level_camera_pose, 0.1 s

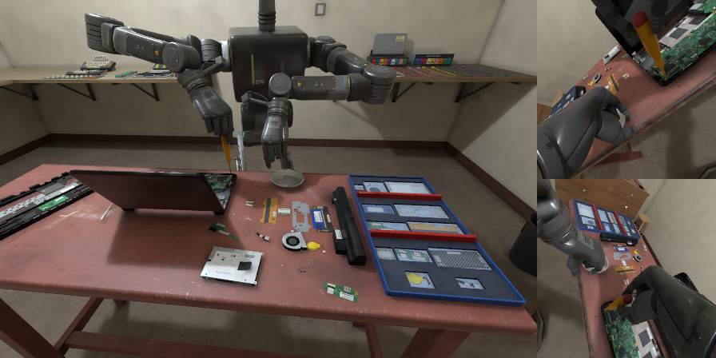R -125 259 623, 8 99 7, 67 0 -75, 8, tips 15 29 125, 15 60 126, 7 45 63, -10 43 56, -22 41 51. L -3 356 656, 0 100 0, 18 0 98, 9, tips 15 -30 125, 15 -64 126, 6 -43 75, -10 -40 66, -21 -39 60. Base. Camera 399, -1 54 84, 100 2 0
R469565406508599507567500425008t500500500i500500500m500500500r500500500l500500500 L499589414500600500518500598009t500500500i500500500m500500500r500500500l500500500 B500500500

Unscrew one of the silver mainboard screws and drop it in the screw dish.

R469564405506599509587499450000t501510498i501490497r500499501 Lr500501499l500500499
